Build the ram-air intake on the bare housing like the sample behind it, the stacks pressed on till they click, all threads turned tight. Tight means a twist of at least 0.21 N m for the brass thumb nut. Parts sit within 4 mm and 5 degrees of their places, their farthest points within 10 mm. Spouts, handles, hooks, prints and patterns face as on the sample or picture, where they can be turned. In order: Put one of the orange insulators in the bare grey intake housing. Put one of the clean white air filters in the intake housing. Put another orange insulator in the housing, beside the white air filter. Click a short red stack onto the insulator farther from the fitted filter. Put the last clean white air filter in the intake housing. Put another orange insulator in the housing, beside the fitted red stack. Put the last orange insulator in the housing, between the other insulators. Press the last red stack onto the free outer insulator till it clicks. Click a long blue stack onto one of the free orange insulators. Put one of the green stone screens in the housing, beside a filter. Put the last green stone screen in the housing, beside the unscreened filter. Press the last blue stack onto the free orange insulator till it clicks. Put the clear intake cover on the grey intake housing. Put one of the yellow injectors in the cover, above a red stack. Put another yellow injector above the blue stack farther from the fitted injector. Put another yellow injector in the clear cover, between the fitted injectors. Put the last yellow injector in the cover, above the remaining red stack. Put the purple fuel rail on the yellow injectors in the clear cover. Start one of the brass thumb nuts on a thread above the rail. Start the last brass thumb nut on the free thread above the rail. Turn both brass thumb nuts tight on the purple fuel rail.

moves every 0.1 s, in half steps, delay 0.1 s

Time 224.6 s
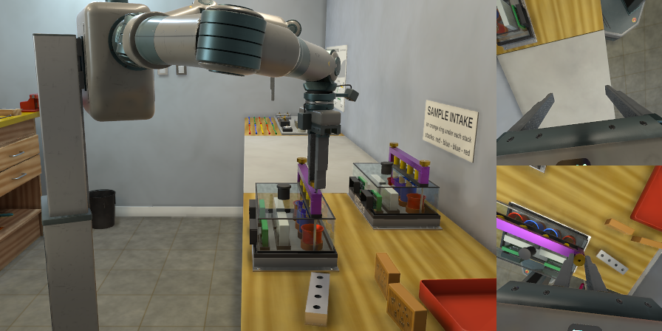C513 R538574508500600500526500403027e490495439 L542543717500600500400500507128e457461719

hold
hold
hold
hold
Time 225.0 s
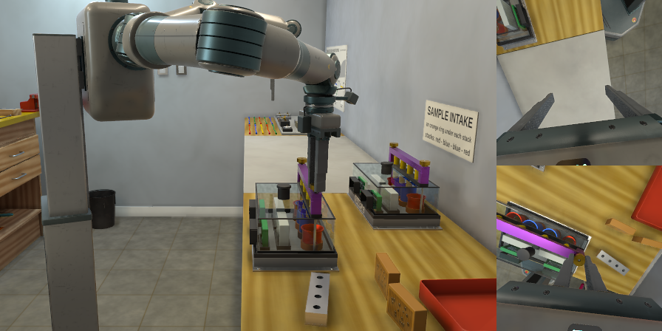C513 R538575508500600500526500403027e490495439 L542543717500600500400500507128e457461719

L497502481500500500460
L496506457500498500460
L495510415500498500460
L495516377500498500462e523486473
L493520345500498500500e532480461
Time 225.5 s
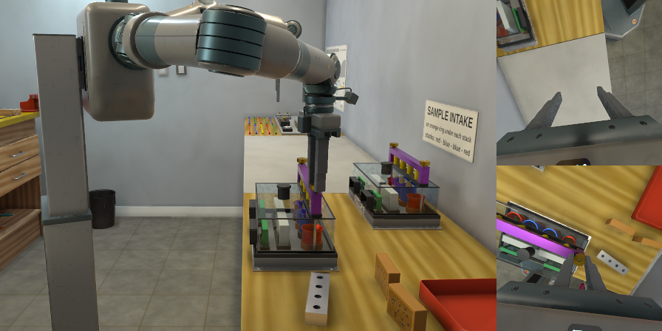C513 R538575508500600500526500403027e490495439 L541544712500600500400500506080e457461718

L492524329e541480450
L491526323498496501500e549484443
L492526322e553486435
L492524322497496499500e558490427
